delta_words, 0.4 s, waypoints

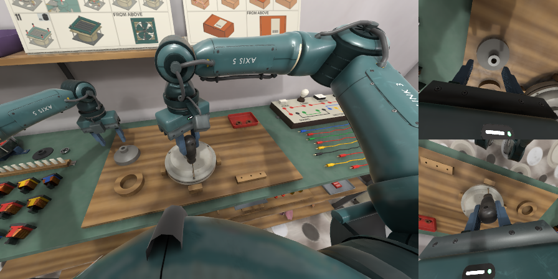R -54 276 256, 0 100 0, -74 0 -68, 31. L -388 397 399, 0 100 1, 95 0 30, 64. Base. Camera 517, 0 70 71, 100 0 0

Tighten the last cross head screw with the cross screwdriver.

R left 1 down 1 away 1 cw 53 close 9 L right 0
